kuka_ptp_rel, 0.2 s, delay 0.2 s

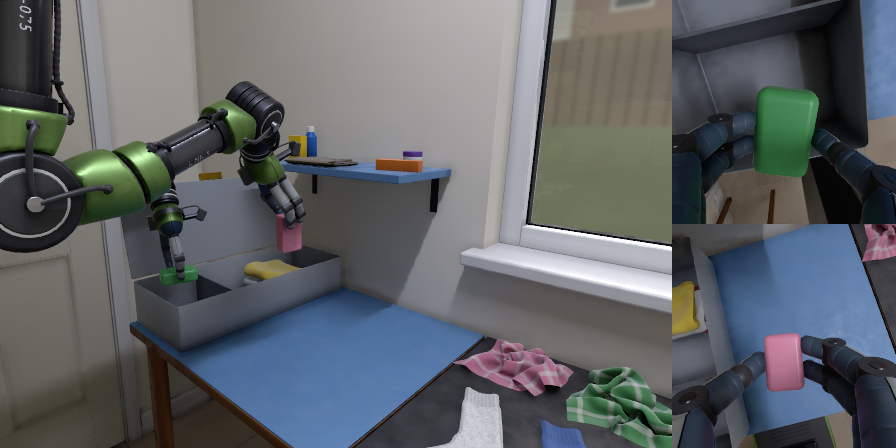R joints -3 -15 129 34 -78 99, 466 -153 297, 46 -7 -88, -21 -98 -3, 25, tips 0 -21 145, 12 21 147, -12 21 146. L joints -9 -15 108 40 -95 81, 364 104 154, 10 -3 -99, -32 -95 -1, 45, tips 0 31 145, 12 -31 146, -12 -31 146. Torso joints 803. Base. Camera -89 -759 467, 74 64 -22, 66 -76 1

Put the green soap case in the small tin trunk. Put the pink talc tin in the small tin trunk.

R: GRIP(9.6)
L: PTP_REL {A1 0.02, A2 0.68, A3 -4.95, A4 -0.09, A5 2.88, A6 -2.79}
L: GRIP(30.1)
